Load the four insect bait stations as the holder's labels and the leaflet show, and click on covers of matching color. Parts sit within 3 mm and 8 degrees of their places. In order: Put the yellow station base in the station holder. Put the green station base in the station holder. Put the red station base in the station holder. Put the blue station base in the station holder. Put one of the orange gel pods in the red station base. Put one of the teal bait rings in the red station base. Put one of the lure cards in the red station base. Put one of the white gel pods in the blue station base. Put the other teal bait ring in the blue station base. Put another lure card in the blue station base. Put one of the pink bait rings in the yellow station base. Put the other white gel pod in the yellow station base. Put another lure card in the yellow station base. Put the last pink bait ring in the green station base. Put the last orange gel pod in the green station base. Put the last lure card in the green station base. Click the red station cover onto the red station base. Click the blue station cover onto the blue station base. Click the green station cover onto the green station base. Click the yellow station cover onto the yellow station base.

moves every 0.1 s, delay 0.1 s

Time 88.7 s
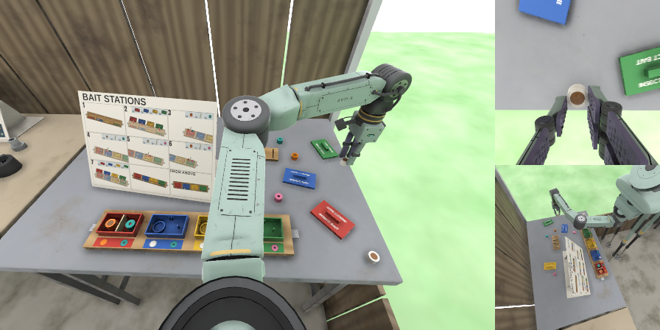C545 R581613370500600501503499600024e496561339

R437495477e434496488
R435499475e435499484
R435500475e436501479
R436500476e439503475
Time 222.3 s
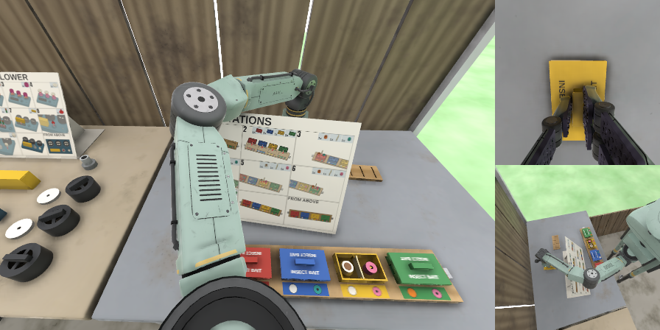C545 R539627397500600500597500478012e476554334

hold
hold
hold
hold
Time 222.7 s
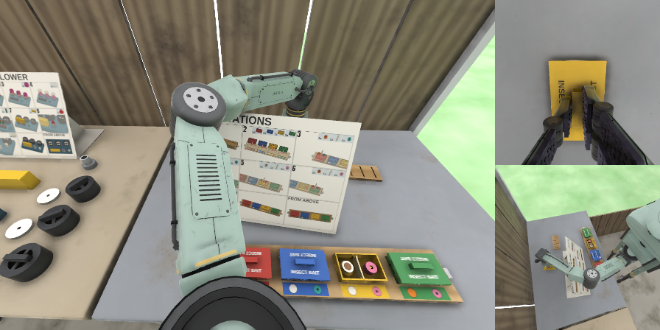C545 R539627397500600500597500478011e476554334

R500487500e498502500
R502473499500501500500e498501500
R513461492500506500500e502499500
R526458483500511501500e510493500
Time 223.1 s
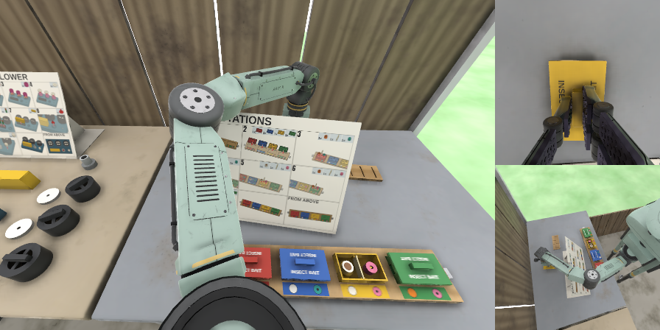C545 R540620397501600500597499476011e475554334

R540468475500515501500e520490501
R551480468500517500500e524498504
R555493464500517500500e525508507
R552498463500517500500e526507506
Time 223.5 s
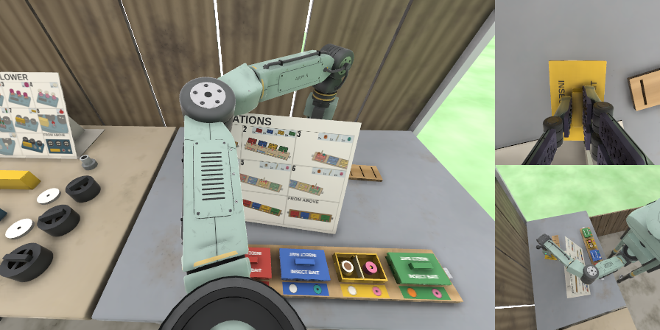C545 R557608386500600500590500457011e481552335

R551499458500519500500e527502504
R547500455500519500500e525498501
R544500451499520500500e525499501
R538500449499519500500e521499500
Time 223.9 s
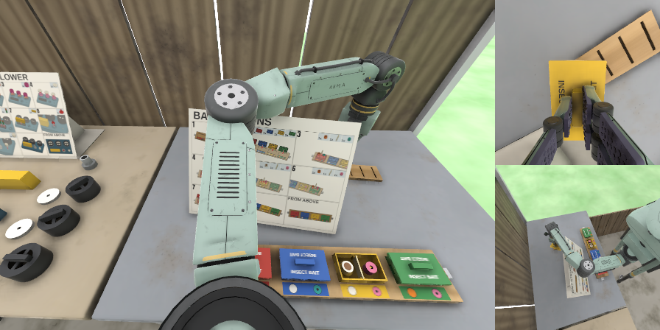C545 R575608371500600501577501437011e492553336

R529500443499520499500e513497499
R517500438500520499500e504497499
R506500435500520500500e498497499
R499500433499520500500e497505502
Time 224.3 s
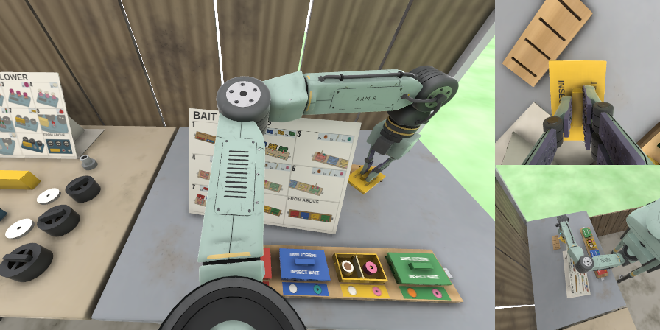C545 R588608345500600501554501416011e498552336

R494500435499519500500e497512504
R489500436499519500500e497510503
R480500441499518501500e492503501
R470501443499518501500e485500500
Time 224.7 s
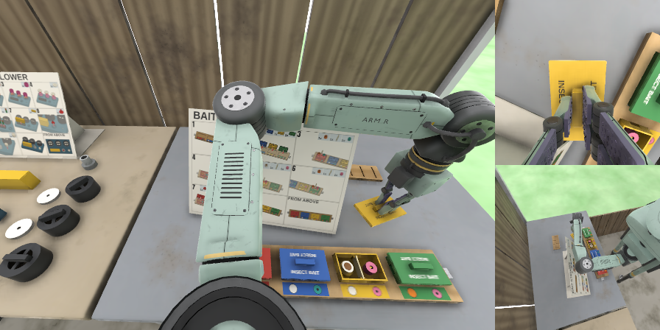C545 R585608318501600501529501404011e497555337

R461502448498517501500e479501500
R458504452498516501500e477503500
R462507460499513501500e481504500
R469512467499510501500e486505500
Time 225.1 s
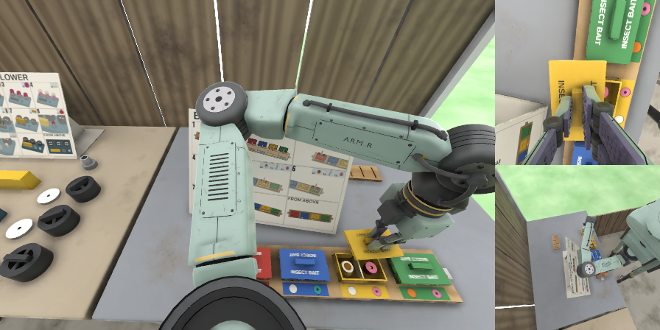C545 R570609297500600501506501400011e489555337

R482515480499506501500
R492517492
R498511499499501500500
hold
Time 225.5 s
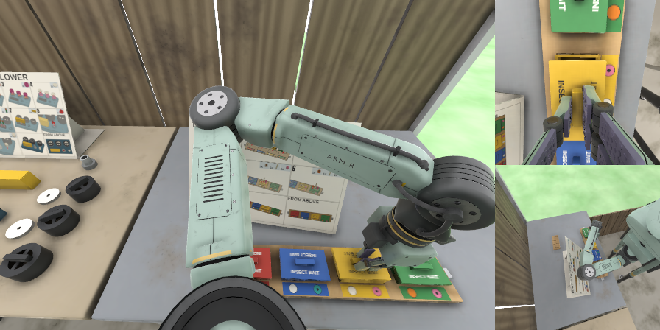C545 R563615290500600500498500400011e486557337

hold
hold
R501500500
R502501500
R504502500
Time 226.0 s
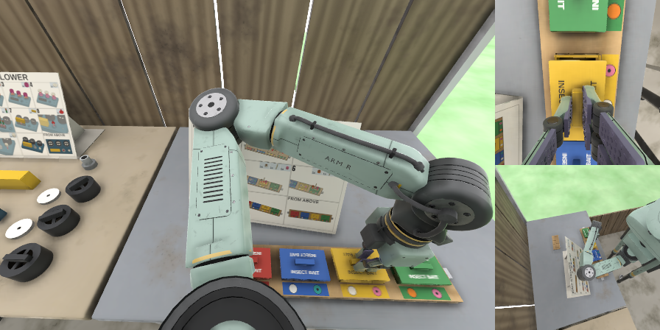C545 R563616290500600500497500400011e486558337

R505503500
R505503499
R504503500
R502502500
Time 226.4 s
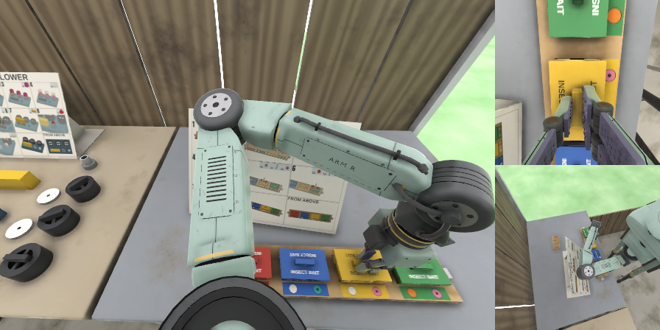C545 R565617290500600500497500400011e488558337

R500503500
R500505500
R500506500
R500505500
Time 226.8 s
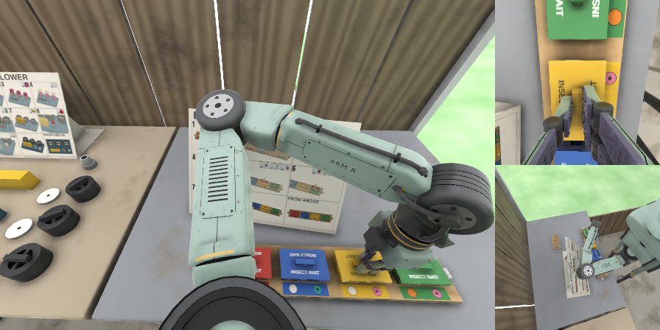C545 R565618290500600500497500400011e488559338

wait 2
R500505500
R500507500
R500510500
R499511500
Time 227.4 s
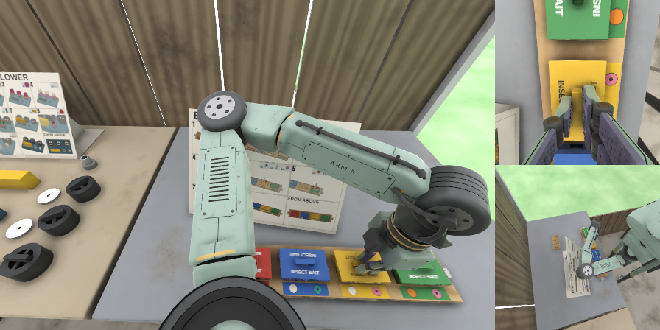C545 R566619290500600500497500400011e489560338

R500512500
Re500502500
R500512500
hold
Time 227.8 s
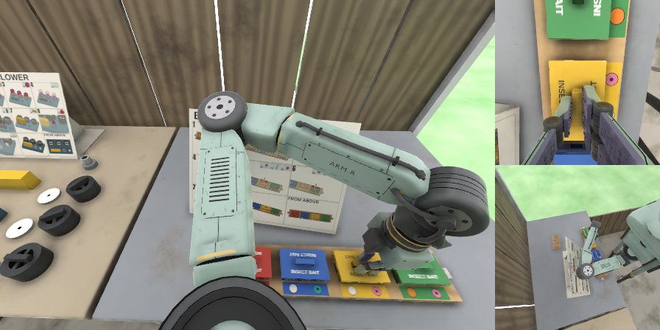C545 R566619291500600500498500400011e489560338

R500507500
R500502500
R500500500
R500499500
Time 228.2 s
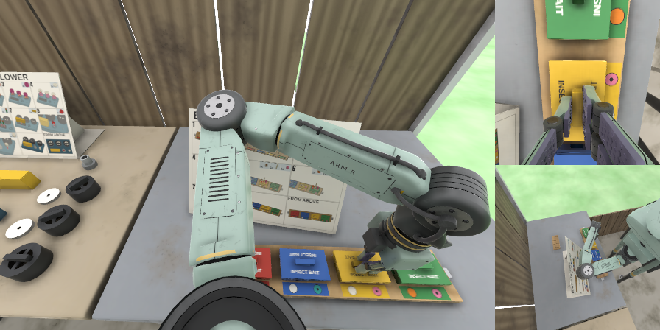C545 R565619290500600500498500400011e489559338

hold
hold
R500500500500500500513
hold
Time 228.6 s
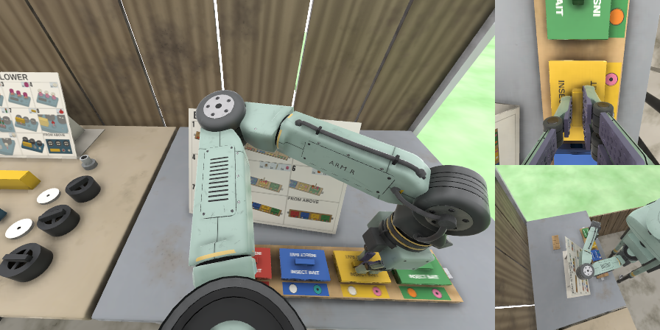C545 R565619290500600500497500400011e488559338

hold
hold
hold
R500492500
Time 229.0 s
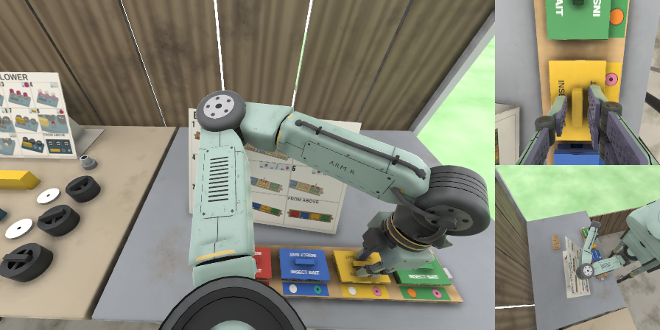C545 R565619290500600500497500400024e488559338

R500480500500500500536
R500464500e498483495
R500452500e499476492
R500450500e500477492
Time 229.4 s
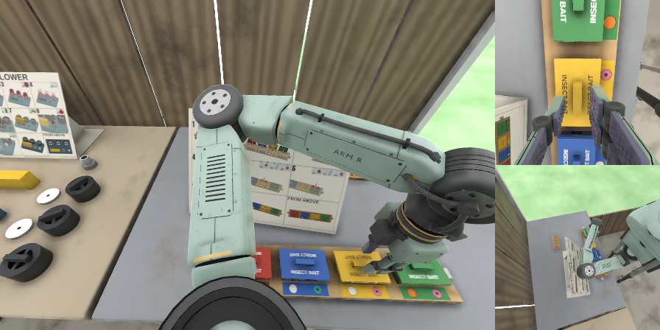C545 R565608290500600500497500400032e488556337

R500457500e501481493
R500466500
R500476500
R500486500
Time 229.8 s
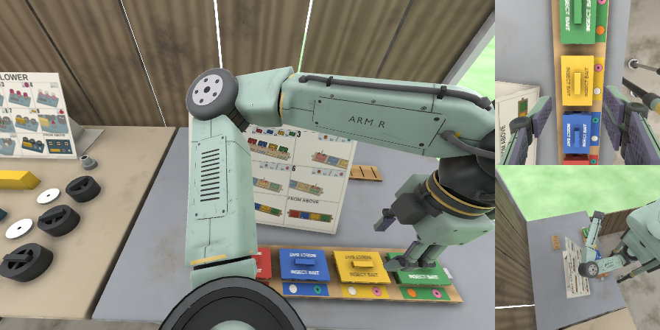C545 R565593290501600500497500400060e488548334

hold
hold
hold
hold
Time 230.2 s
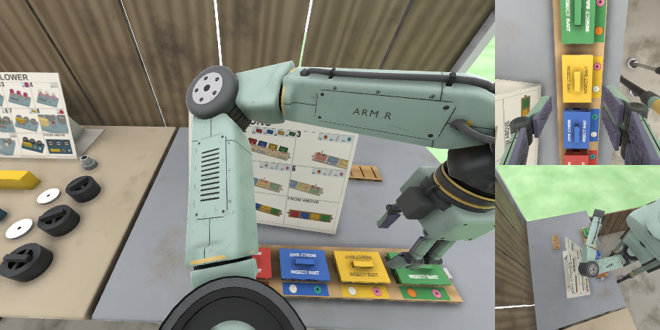C545 R565589290500600500497500400060e488547334

hold
hold
hold
hold
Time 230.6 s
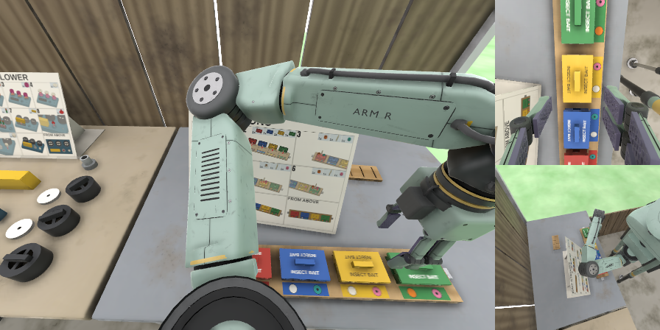C545 R565589290500600500497500400060e488547334

hold
hold
hold
hold
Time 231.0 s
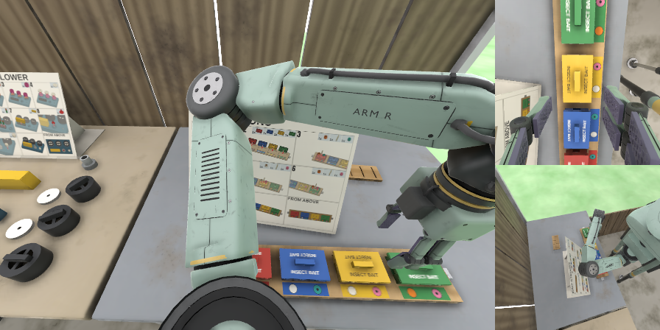C545 R565589290500600500497500400060e488547334

done
